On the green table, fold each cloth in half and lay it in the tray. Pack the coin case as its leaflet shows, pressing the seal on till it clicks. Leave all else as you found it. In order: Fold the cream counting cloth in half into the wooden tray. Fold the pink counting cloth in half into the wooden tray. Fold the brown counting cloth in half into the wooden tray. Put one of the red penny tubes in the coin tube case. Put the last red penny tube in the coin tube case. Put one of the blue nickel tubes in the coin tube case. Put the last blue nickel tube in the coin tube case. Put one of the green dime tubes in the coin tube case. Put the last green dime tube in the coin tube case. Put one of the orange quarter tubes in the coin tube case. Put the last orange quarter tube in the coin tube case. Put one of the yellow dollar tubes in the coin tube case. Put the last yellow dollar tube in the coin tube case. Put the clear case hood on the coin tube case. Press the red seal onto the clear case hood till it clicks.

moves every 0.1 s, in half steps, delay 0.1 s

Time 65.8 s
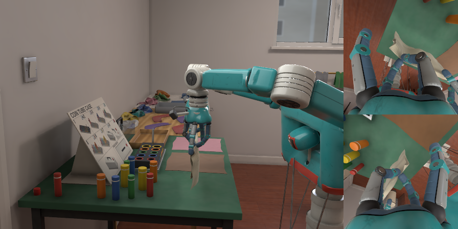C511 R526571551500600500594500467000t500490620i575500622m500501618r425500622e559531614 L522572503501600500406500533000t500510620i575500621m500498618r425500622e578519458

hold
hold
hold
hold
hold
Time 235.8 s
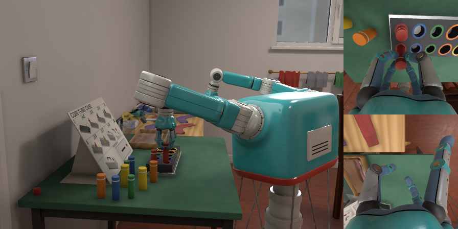C511 R551581706481597515557524422030t500478623i590500614m500522623r404500608e632543689 L495591563500600500437501578017t500515623i514500623m500484622r484500623e487526493

L500506500
L500508498
L502508498
L502508498
L500508500
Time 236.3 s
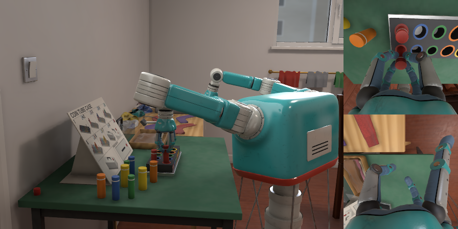C511 R551581706481597515557524422030t500478623i590500614m500522623r404500608e632543689 L495594563501600499437501578017t500515623i514500623m500484622r484500623e487527493

L500508500
L500508500
L500508498
L500508498
L500508498
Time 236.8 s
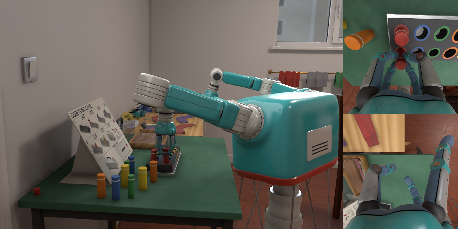C511 R551581706481597515557524422030t500478623i590500614m500522623r404500608e632543689 L495597563501600499437501578017t500515623i514500623m500484622r484500622e486527494

L500508500
L500508500
L500496498
L500496498
hold
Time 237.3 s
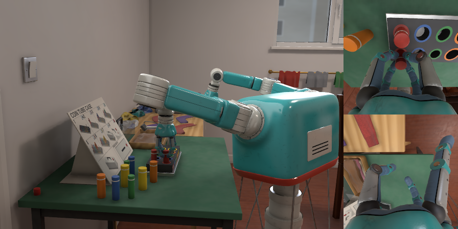C511 R551581706481597515557524422030t500478623i590500614m500522623r404500608e632543689 L495598563501600499437501578017t500515623i514500623m500484622r484500622e486528494

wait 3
Li479500488m500520489r521500488
Lt500493496i489500495m500510495r510500495
Lt500501500i500500501m500500501r500500501
Lt500502500i501500500m500499500r499500500
Lt500503500i503500500m500497500r498500500
Lt500503500i503500499m500497499r497500499
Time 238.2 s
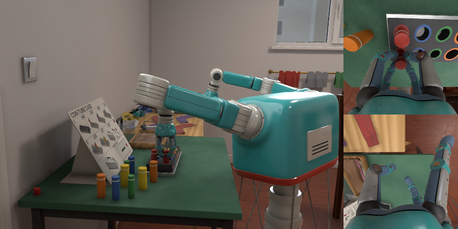C511 R551581706481597515557524422030t500478623i590500614m500522623r404500608e632543689 L495598563500600499437501578021t500517623i516500624m500482623r482500623e486528494

Lt500507500i509500499m500493500r493500500
Li507500499m500493500r493500500
Li506500500r496500500
Lm500498500
hold
hold
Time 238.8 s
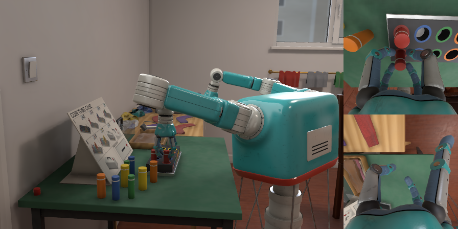C511 R551581706481597515557524422030t500478623i590500614m500522623r404500608e632543689 L495598563500600499437501578036t500524623i524500623m500475623r476500623e486528494

L502472498t500504500i503500500m500497500r497500500
L498448498502500502500
L478442490502502502500t500503500
L452452482
L426468475500504500500
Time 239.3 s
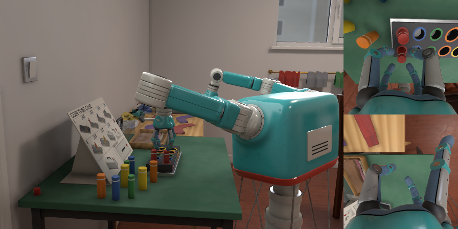C511 R551581706481597515557524422030t500478623i590500614m500522623r404500608e632543689 L492589562499600500438499578042t500528623i527500623m500472623r473500623e488526491

L410484471500504500500
L406500471500504500500
L410512475
L424520481500502502500
L444520486500502502500
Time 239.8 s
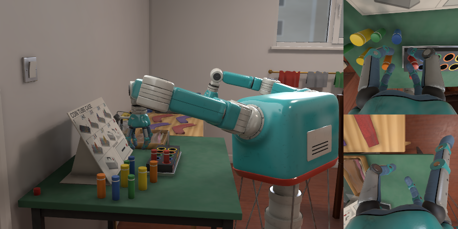C511 R551581706481597515557524422030t500478623i590500614m500522623r404500608e632543689 L468588555500600500440500580042t500528623i527500623m500472623r473500623e490528486

L470510492
hold
hold
hold
hold
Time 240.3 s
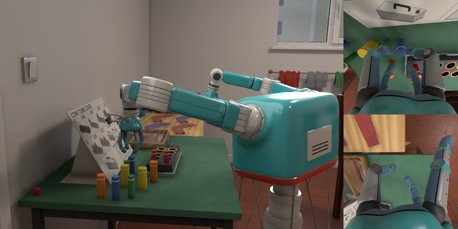C511 R551581706481597515557524422030t500478623i590500614m500522623r404500608e632543689 L462591554500600500441500581042t500528623i527500623m500472623r473500623e489529487

L502506500
L502514500
L502522500500502498500
L502528500
L502530498502500500500
L502530498
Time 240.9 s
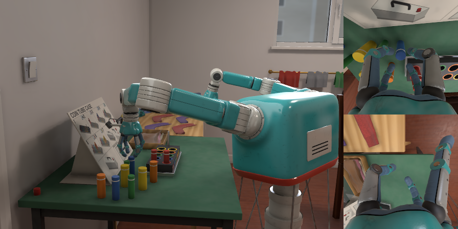C511 R551581706481597515557524422030t500478623i590500614m500522623r404500608e632543689 L463595554500600500442500581042t500528623i527500623m500472623r473500623e488530488

L502524498
L502518500
hold
L500500498
hold
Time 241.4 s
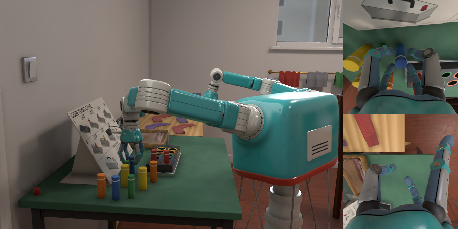C511 R551581706481597515557524422030t500478623i590500614m500522623r404500608e632543689 L463602554500600501441500581042t500528623i527500623m500472623r473500623e487531488

hold
Lt500496500i496500500m500503500r503500500
Lt500495500i495500500m500504500r504500500
Lt500495500i495500500
Lt500495500i495500500m500504500r504500500
Lt500495500i495500500m500504500r504500500
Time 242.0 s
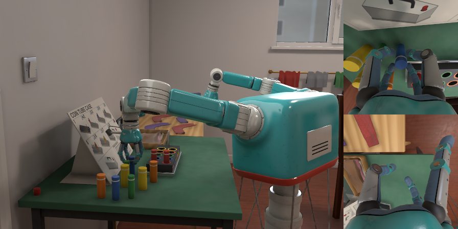C511 R551581706481597515557524422030t500478623i590500614m500522623r404500608e632543689 L463602554500600501441500581035t500523623i523500623m500475623r476500623e488531488

Lt500495500i495500500m500504500r504500500
Lt500495500i495500500m500504500r504500500
Lt500495500i495500500m500504500r504500500
Li495500500m500504500r504500500
Lt500500499i499500499m500504500r502500500
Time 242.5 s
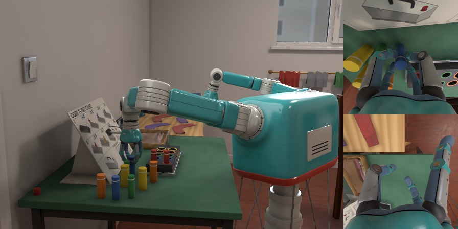C511 R551581706481597515557524422030t500478623i590500614m500522623r404500608e632543689 L462602554500600501441499581023t500517624i517500624m500480623r481500623e488531488

Lt500495498i494500497m500505498r505500498
Lt500489494i485500492m500513493r514500493
Lt500483491i478500487m500520488r521500488
Li477500487m500521488r522500488
L502496500
